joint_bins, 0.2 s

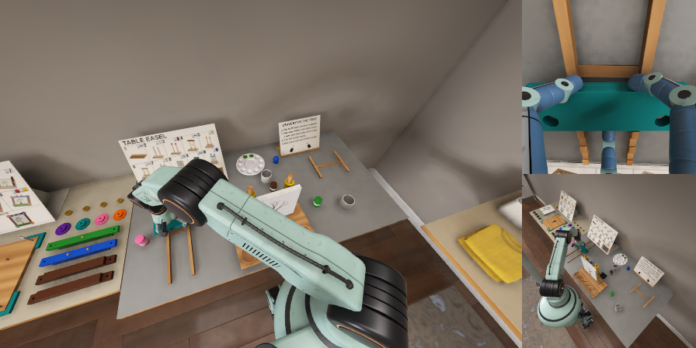R joints -46 65 64 -4 48 -14, 434 464 813, 0 -1 -100, 45 89 -1, 70, tips 0 -42 146, 33 14 145, -45 25 146. Torso joints 318. Base. Head -17 53. Camera 40 188 1562, 58 -18 -79, -30 -96 0

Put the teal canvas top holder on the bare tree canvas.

128 126 129 128 129 128 56 128 132 127 126 127 128 131 127 127 128 128 128 128 128 128
